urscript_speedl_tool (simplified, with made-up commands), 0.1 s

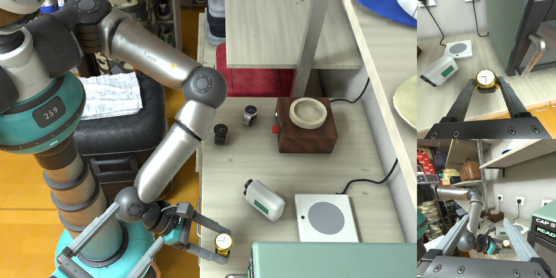R -117 582 279, 55 7 83, 81 19 -55, 80. L 31 830 355, 80 59 -12, -14 -1 -99, 55. Camera 912, 0 79 62, 100 0 0

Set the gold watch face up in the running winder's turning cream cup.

right: speedl(in_tool([0.000, 0.000, 0.000, 0.00, 0.00, 0.00]), a=5)
right: rq_move(0)
left: speedl(in_tool([0.149, -0.180, -0.002, 0.17, 0.03, -0.13]), a=5)
left: rq_move(106)
